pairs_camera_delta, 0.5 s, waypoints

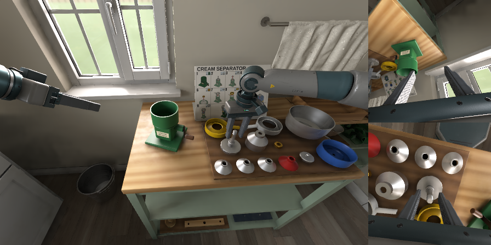R 220 53 660, -1 75 66, -99 8 -10, 48. L -314 -60 476, 29 10 95, -91 -28 31, 80. Base. Camera 579, 0 -75 -67

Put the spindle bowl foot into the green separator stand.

R: position x=+0 y=+3 z=+2 rotation rx=+0.3 ry=+0.1 rz=+0.1 grip=-48 | L: position x=-1 y=+0 z=+1 | base forward=+0 left=+0 turn_left=+0.0
